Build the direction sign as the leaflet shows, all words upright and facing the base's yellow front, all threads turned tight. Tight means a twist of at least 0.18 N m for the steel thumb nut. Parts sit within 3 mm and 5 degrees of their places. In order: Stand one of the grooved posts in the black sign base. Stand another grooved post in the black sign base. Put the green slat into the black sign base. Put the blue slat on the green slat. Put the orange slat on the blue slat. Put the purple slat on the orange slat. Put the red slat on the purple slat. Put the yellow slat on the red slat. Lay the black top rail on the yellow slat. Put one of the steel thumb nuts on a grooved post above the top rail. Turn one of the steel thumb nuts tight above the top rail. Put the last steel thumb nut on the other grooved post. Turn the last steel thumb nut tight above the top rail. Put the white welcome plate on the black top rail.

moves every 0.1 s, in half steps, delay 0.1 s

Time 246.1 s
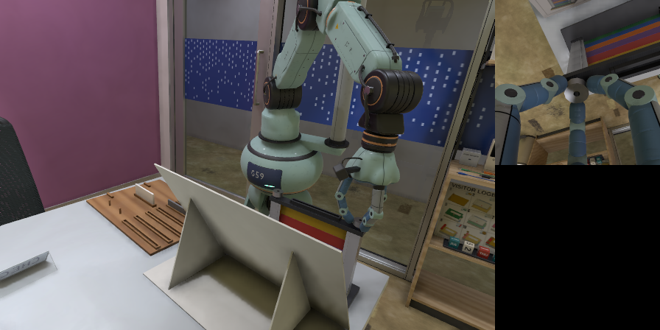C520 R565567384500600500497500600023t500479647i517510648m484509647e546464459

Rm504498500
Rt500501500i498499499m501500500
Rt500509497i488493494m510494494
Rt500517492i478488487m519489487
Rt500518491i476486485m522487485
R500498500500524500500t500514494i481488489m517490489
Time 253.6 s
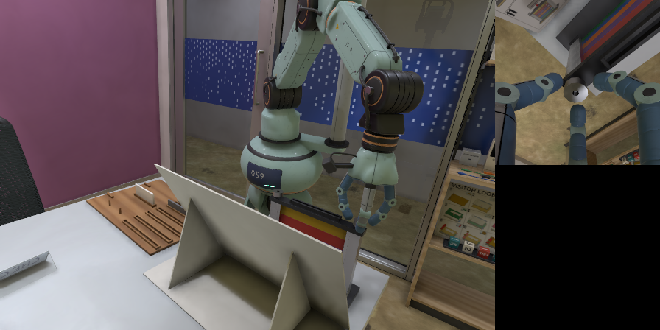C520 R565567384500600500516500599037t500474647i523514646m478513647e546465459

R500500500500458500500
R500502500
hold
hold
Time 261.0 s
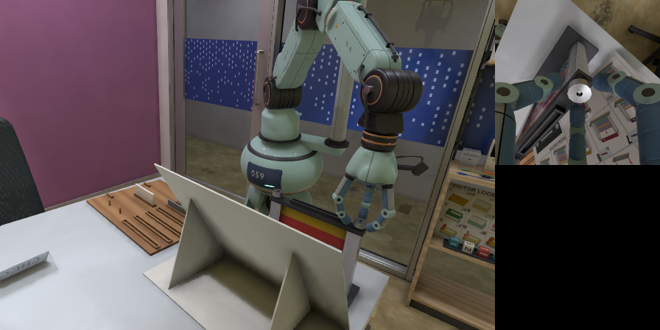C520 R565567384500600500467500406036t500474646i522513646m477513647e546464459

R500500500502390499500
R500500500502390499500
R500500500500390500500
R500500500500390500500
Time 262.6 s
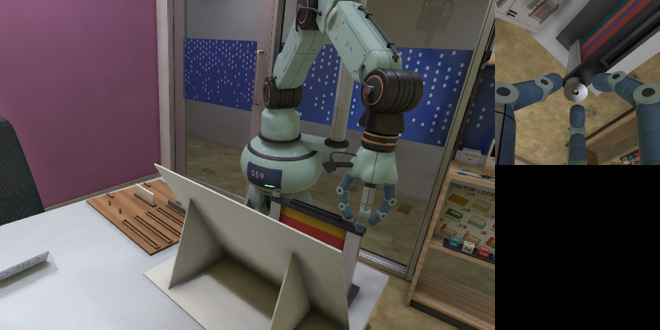C520 R565567384500600500517500599036t500474646i522513646m477513647e546464459

R500502500500458500500
hold
hold
hold
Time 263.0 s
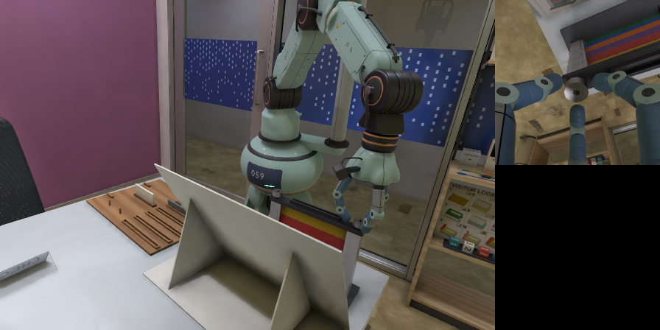C520 R565567384500600500499500600036t500474646i522513646m477513647e546465459

hold
hold
R500502500
R500504500
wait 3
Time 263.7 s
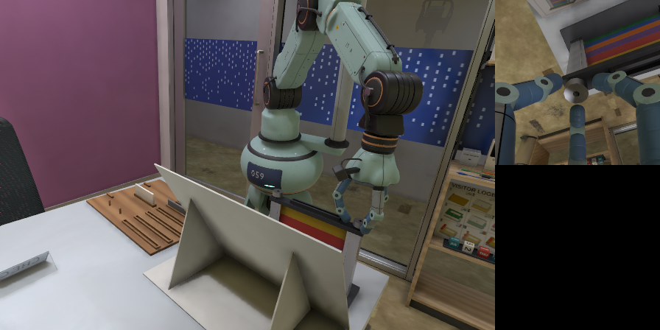C520 R565568384500600500499500600036t500474646i522513646m477513647e546465459

Rt500505500i496497500m504498500
hold
Rt500505500m504498500
Rt500505500i496498500m504497500
Rt500505500i496498500m504497500
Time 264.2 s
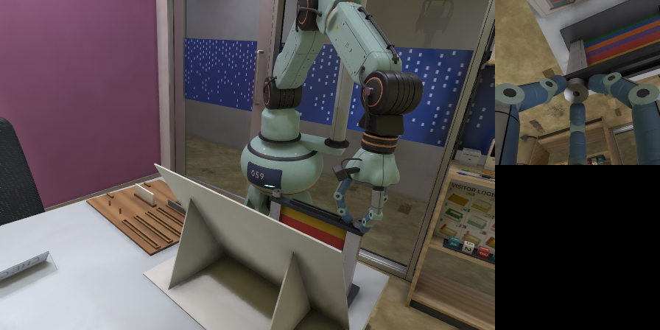C520 R565568384500600500499500600026t500480647i518510646m482511647e546465459

Rt500499500i496498500m504497500
Ri496497500m505498500
Rt500503499i499499499m502500499
Rt500513495i490494494m510494494
Rt500520491i480489487m519489487
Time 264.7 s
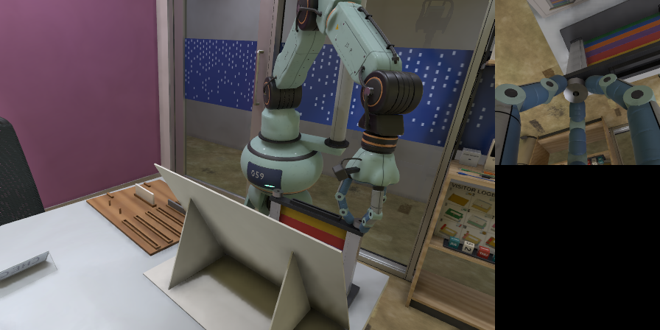C520 R565568384500600500499500600020t500481647i515509646m486509646e546465459

Rt500524488i474485483m524485483
Ri475485483
R501498502500524500500t500522488i476485483
R501498502500568500500m522484484
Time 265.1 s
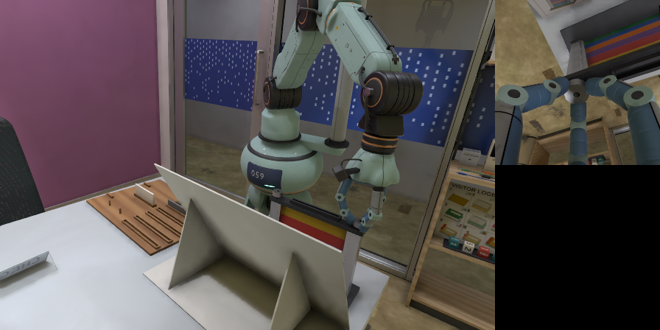C520 R565568384500600500505500600018t500482646i514509646m487509646e546465459

R501498502500600500500
R501498502500608500500
R501498502500610500500
R501498502500612500500i478484484
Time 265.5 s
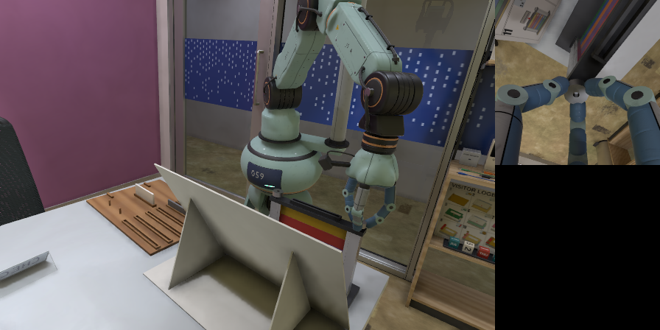C520 R565568384500600500574500568017t500482647i513509646m486508646e546465459

R499498502500612500500
R499498502500612500500
R499498502500612500500
R499498504502610499500
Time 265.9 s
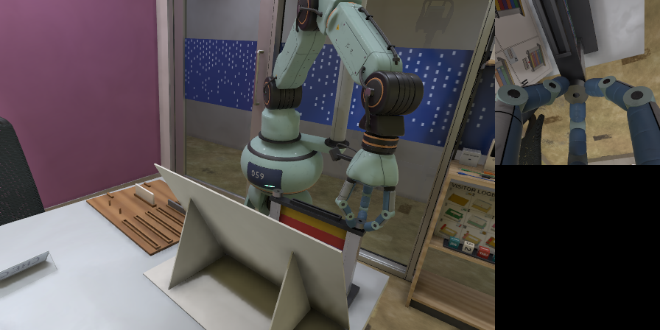C520 R565568384500600499600500492018t500482646i513509646m486508646e546465459

R499498504502612499500
R499498504500612500500
R499498504500612500500i479483484m523483483
R500498506500614500500
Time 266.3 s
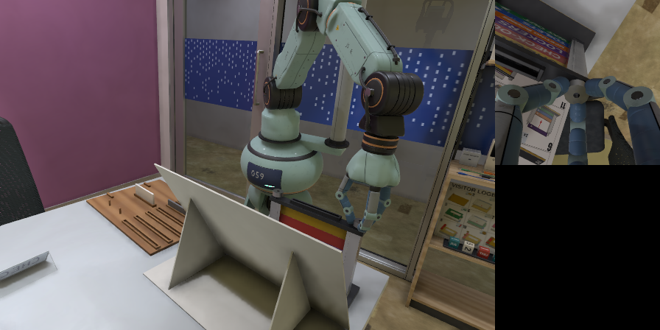C520 R565568383500600500561500421018t500482646i513509646m486509646e546465458

R501498504500612500500
R501498504500610500500
R501498504500610500500
R501498504500610500500
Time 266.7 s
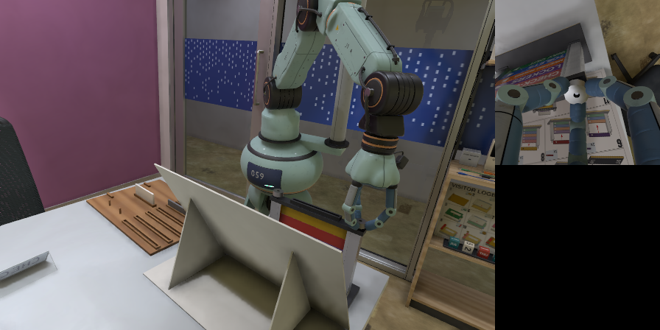C520 R565568384500600500484500401018t500482646i513509646m486509646e546465458

R501498504500612500500
R501498504500612500500
R503498503500612500500
R503498503500612500500i479482484m522482483
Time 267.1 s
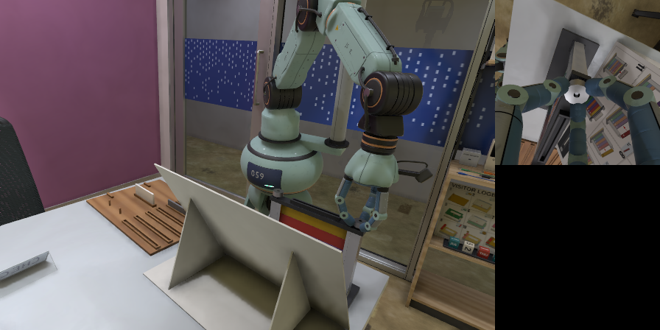C520 R565568384500600500416500446018t500482646i514509646m486509646e546465458

R503498503500610500500
R503498503498612501500
R505498503498610501500
R505496503500612500500
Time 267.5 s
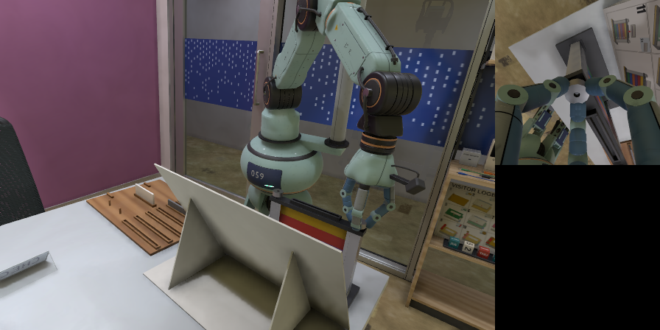C520 R565568384500600500403500524018t500482646i514509646m487508646e546465459

R504496501500612500500
R504498501500612500500m520482484
R504496501500586500500
R502496501500542500500
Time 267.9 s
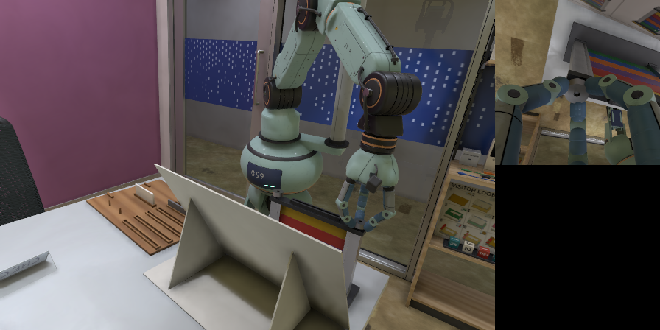C520 R565568384500600500447500584018t500482646i515508646m487508646e546465458

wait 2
Rt500517492i483487489m516487489
Rt500506498i494495497m505495497
Rt500499500i501500500m499500500
R502498499t500497500i502501500m497501500
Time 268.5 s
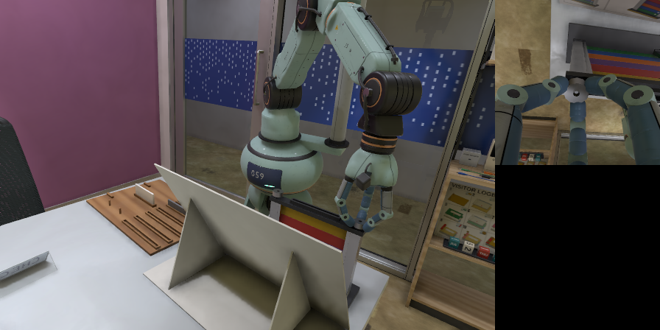C520 R565568384500600500451500587020t500480647i516509647m486509646e546465459

Rt500496499i504502499m496502499
Rt500493499i506504499m492504500
Rt500496500i506504500
Ri503502501
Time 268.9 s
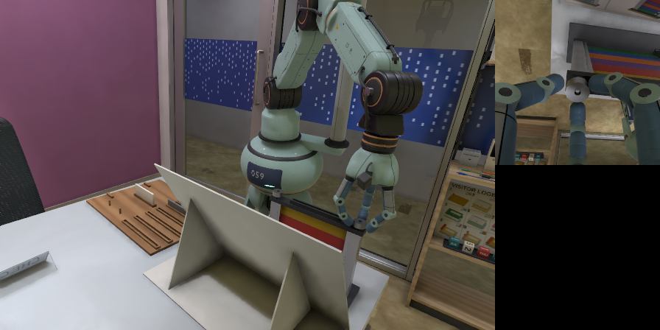C520 R565568384500600500451500587034t500474646i522512646m479512646e546465459

R500500500500494500500
R500500500500454500500
R500500500500412500500
R500500500500394500500
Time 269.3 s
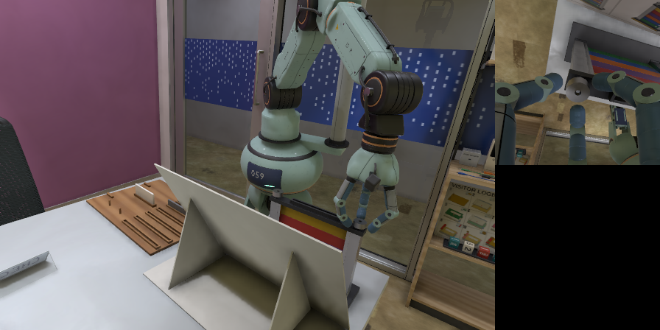C520 R565568384500600500425500566036t500474647i523513647m477513646e546465459

R500500500500390500500
R500500500500390500500
R500500500500390500500
R500500500500390500500
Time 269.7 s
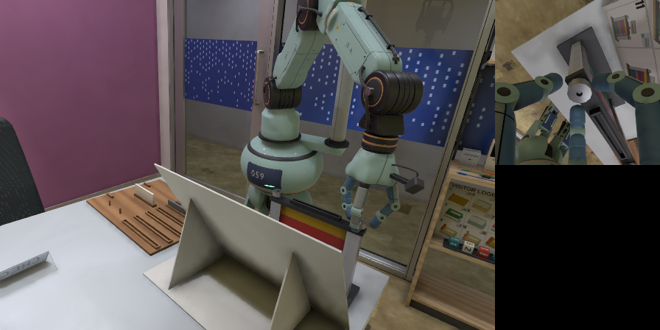C520 R565568384500600500401500490036t500474647i522513647m477513646e546465459

R500500500502390499500
R500500500502390499500
R500500500500390500500
R500500500500390500500
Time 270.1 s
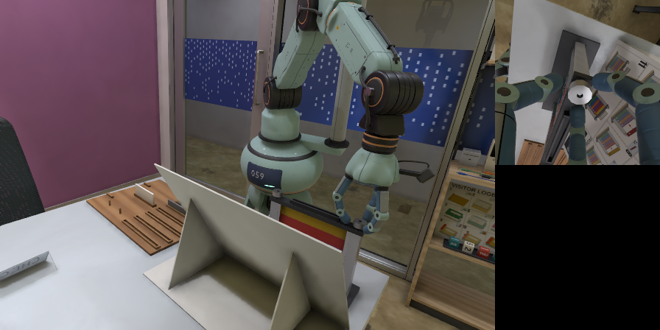C520 R565568384500600500440500420036t500474647i522513647m477513646e546465459

R500500500502390499500
R500500500502390499500
R500500500500390500500
R500500500499390498500
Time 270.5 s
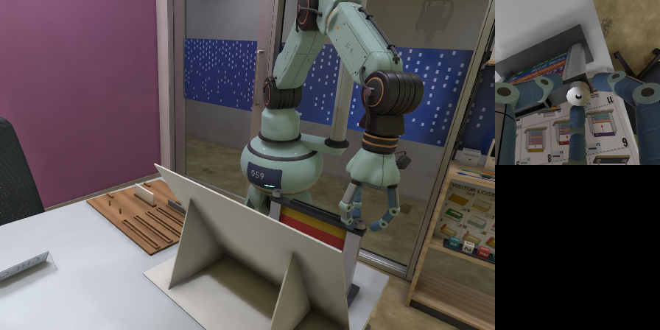C520 R565568384500600500518500402036t500474647i522513647m477513646e546465459

R500500500502390499500
R498500501500390500500
R500500500500390500500
R500500500500390500500
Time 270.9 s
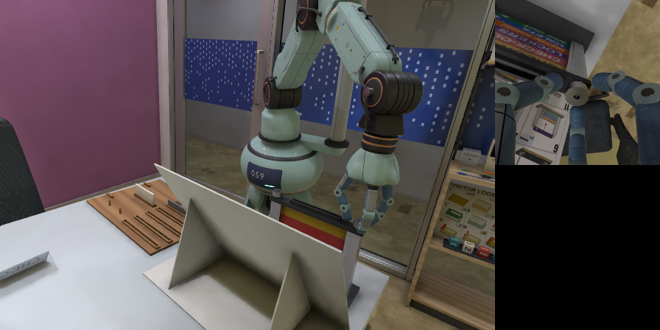C520 R565568384500600500585500447036t500474647i522513647m477513646e546465459

R500500500500390500500
R500500500500390500500
R500500500500390500500
R500500500500390500500
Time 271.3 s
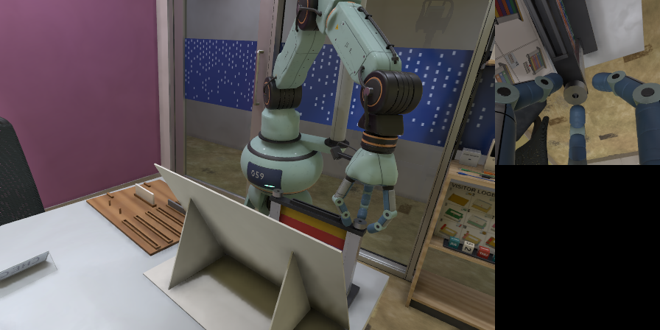C520 R565568384500600500596500526036t500474647i522513647m477513646e546465459

R500500500500390500500
R500500500500390500500
R500500500500390500500
R500500500500390500500
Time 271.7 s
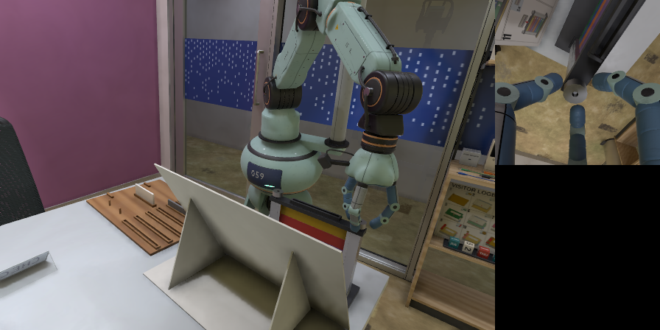C520 R565568384500600500546500589036t500474647i522513647m477513646e546465459

R500500500500398500500
R500500500500436500500
R500502500500476500500
hold
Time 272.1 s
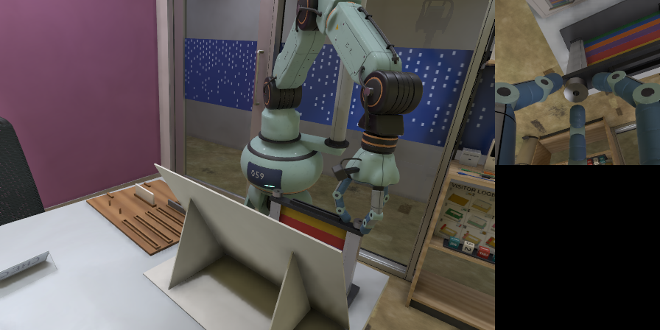C520 R565568384500600500498500600036t500474647i522513647m477513646e546465459

R500500500
R500500500500500500500
hold
R500500500t500505500i495497500m503498501
hold
Rt500505500i495497500m504498500
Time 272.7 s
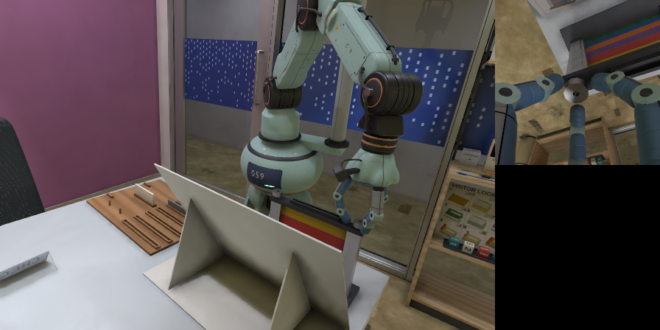C520 R565568384500600500498500600030t500478647i519511647m479512647e546465459

Rt500505500i495497500m505497500
Rt500500499i495497500m505497500
Ri499500500m505497500
Rt500500499i500500499m505497499
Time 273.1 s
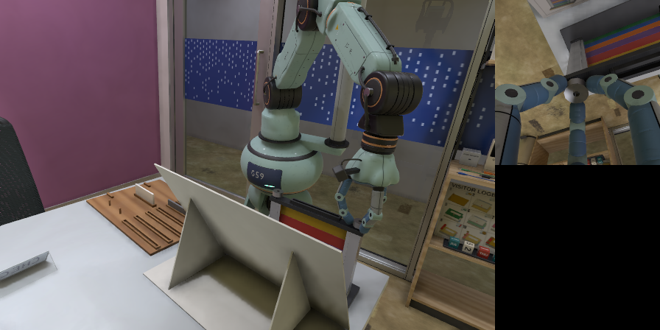C520 R565568384500600500498500600023t500478647i516509648m484509647e546465459

Rm505497500
Rt500503499i493496497m505497498
Rt500511495i483490491m514492491
Rt500515493i479488488m519489487
Rm518490488
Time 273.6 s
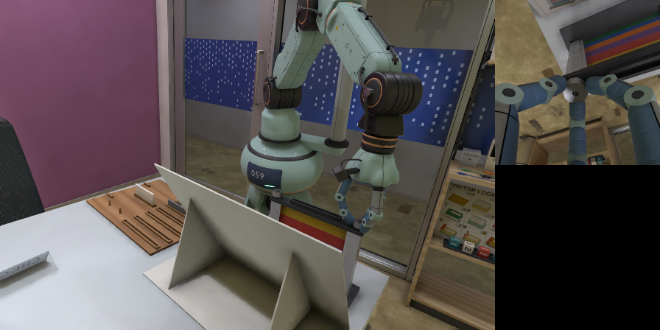C520 R565568384500600500498500600019t500479646i514509646m488507646e546465459

R499498498500508500500m517490489
R499498498500544500500i482488489
R499498498500582500500t500515493i481488488m518488488
R500498500500600500500t500517492i478487486m520486486
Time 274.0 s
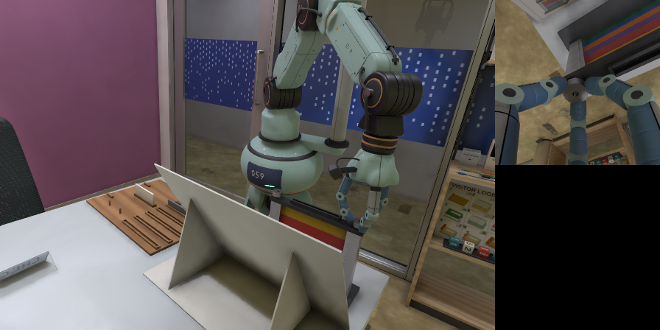C520 R565568384500600500529500596018t500480646i515508646m488508646e546465458

R500498500500604500500t500519491i476486484m522485484
R498498501500604500500t500520490i475485483m523484482
R498498501501604502500
R498498501501604502500
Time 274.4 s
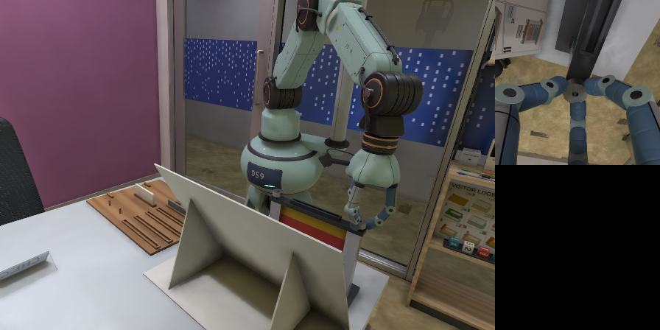C520 R566568384500600500587500548018t500480646i514508646m488508646e546465458

R497498503500606500500
R497498503500604500500
R497498503500604500500
R497498505500604500500
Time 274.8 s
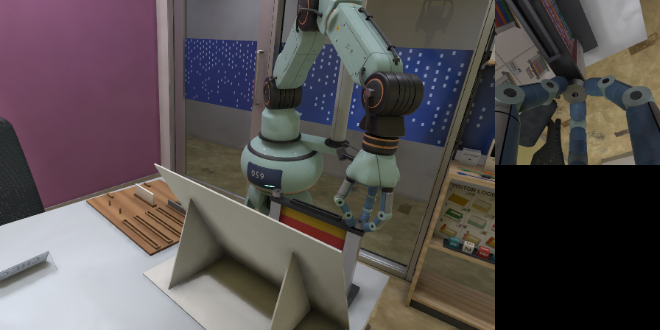C520 R565568383500600499596500473018t500480646i513508646m488508646e546465458

R497498505500606500500
R498498507502606501500
R498498507502604499500
R500498506500604500500m524482481
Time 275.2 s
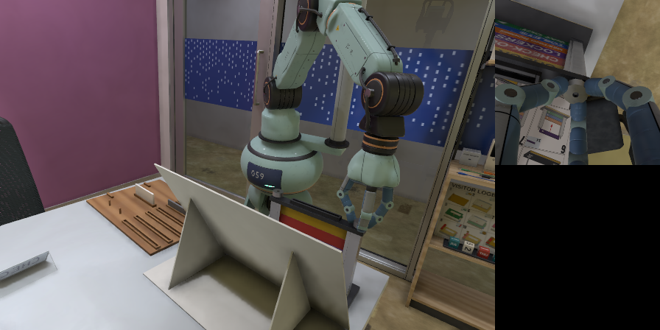C520 R565568383500600500549500413017t500481645i513509646m488509646e546465458

R500498506500604500500
R500498506500604500500
R499498504500606500500
R501498504502604499500
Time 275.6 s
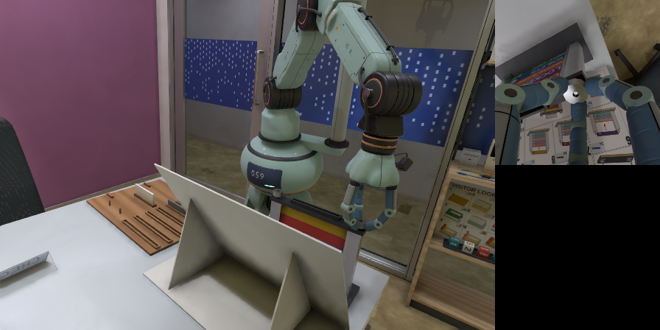C520 R565568384500600499474499403017t500481646i514508646m488509646e546465458

R501498504502598499500m522481482
R503498503500562500500
Ri474488483m521479482
R504498505500504500500
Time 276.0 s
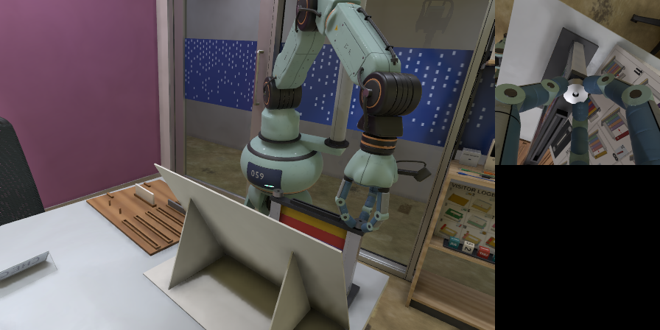C520 R565568384500600500433500426017t500481645i515506646m489510646e546465458

R503498503
Ri473489483m520478482
R503498503500504500500
R503498503500532500500
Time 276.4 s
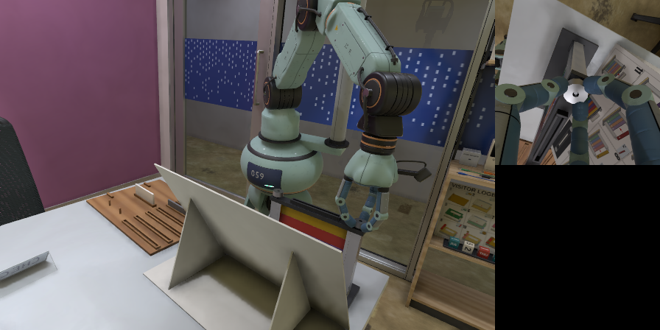C520 R565568384500600499432500427017t500481645i515507646m489510646e546465458

R503498503500560500500m519477482
R503498503500574500500
R505498503500572500500
R505498503500546500500i473491484m519476482
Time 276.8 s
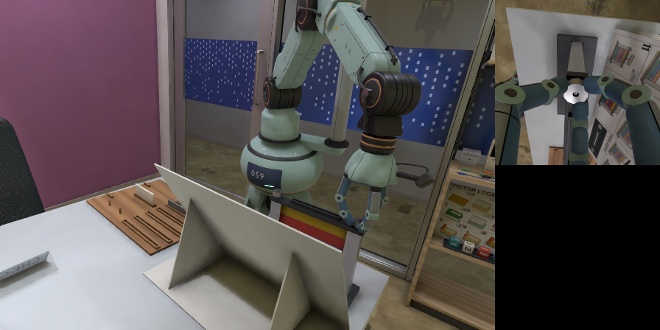C520 R565568384500600500406500466017t500481645i515506646m490510646e546465458

R505498503500518500500
Ri472492484m518474482
hold
R504498501i472493484m517473482
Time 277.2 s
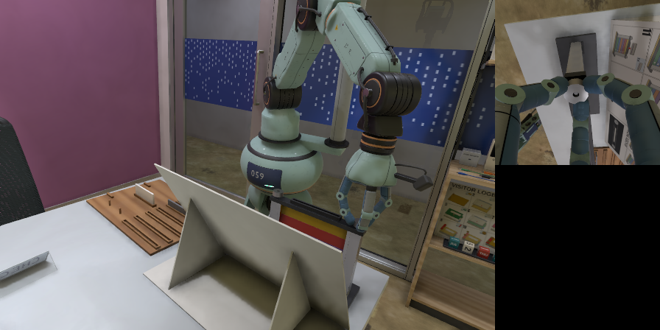C520 R565568384500600499404500474017t500481645i515506646m490511646e546465459

R502498501
R501500502t500515493i478495489m516480486
Rt500505498i492498497m505493497
Rt500499500i501500500m499501500
Rt500497500i503501500m497501500
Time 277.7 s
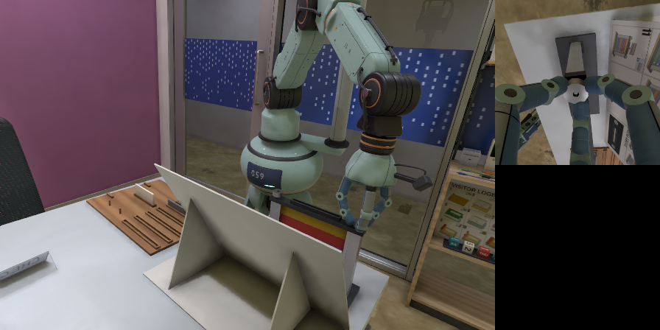C520 R564568384500600499404500474019t500480646i516507647m490511646e546465459

Rt500495500i504502500m495501500
Rt500493500i506505499m489502500
Rt500497500m489502500
Rt500499501i503503500m493501501
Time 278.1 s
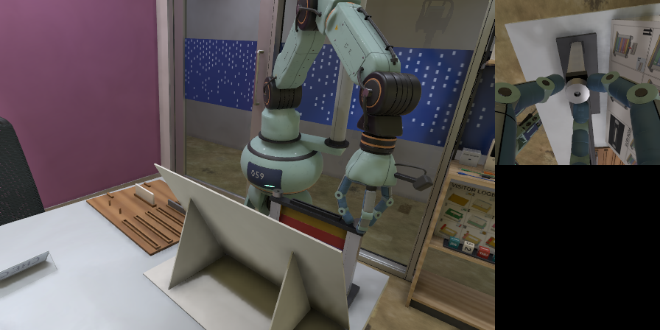C520 R565568384500600500403500474032t500474646i521511646m482513646e546465459

R500496500
R500478500m499499500
R500458500
R500454500
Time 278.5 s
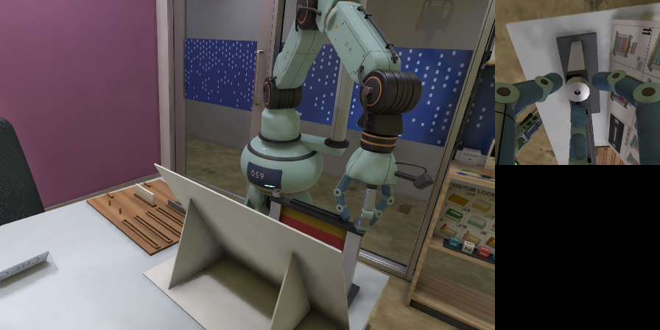C520 R565565384500600499403500474037t500474647i523512646m477514647e546463460

R496460501t500501500
R480478512502498499500t500505498i494497498m506497498
R461492523502496499500t500502500i498500500m502499500
R440498538500494500500t500505498i493497498m506496498
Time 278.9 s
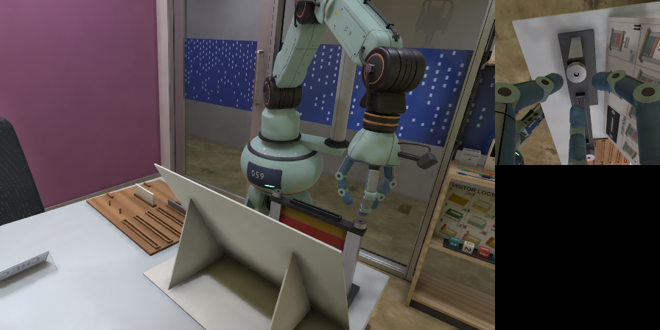C520 R562558386500600500404500473031t500477646i521511646m480512646e543459464

R425500550500492500500t500499501i501501501m498501501
R416500557500490500500m498501501
R412500558500490500500
R414500555502490501500
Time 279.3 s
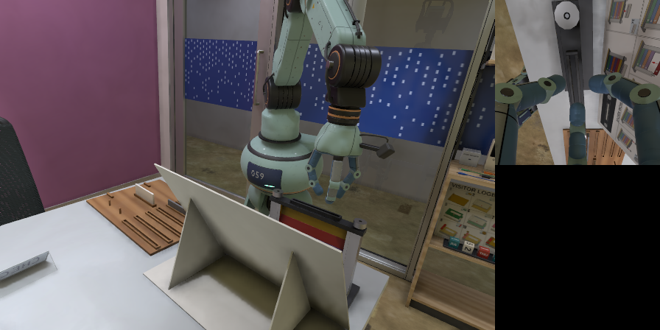C520 R545558397501600499406500467031t500477647i520512646m480512646e535450472

R412498558502490501500
R412498558500490500500
R412500556500490500500
R414502555502490501500
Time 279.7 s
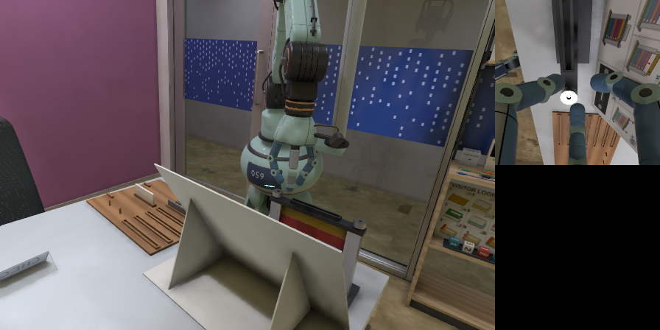C520 R526558409501600499409500460032t500476647i521512647m479512646e527445481

R414504555502490501500
R412506558501490502500
R412508558501490502500
R414510557502490501500
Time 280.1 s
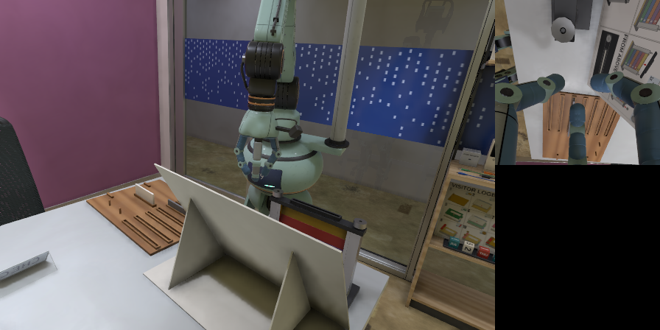C520 R507559422500600499412500453032t500476647i521512647m479512646e521442488

R416514555502490501500
R414516555500490500500
R416518555500490500500
R416522555501490502500
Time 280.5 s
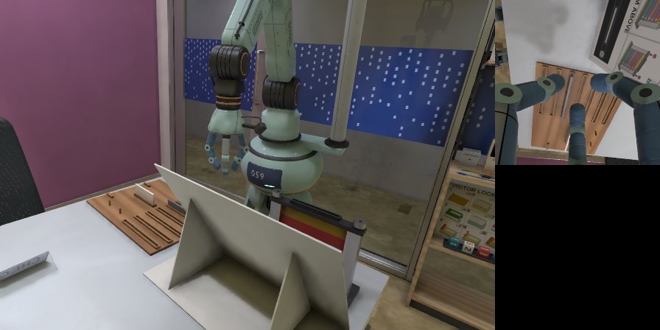C520 R488562434501600499416500446032t500476647i521512647m479512646e515441492

R415526553501490502500
R417528552501490502500
R417532552501490502500
R417534552502490501500
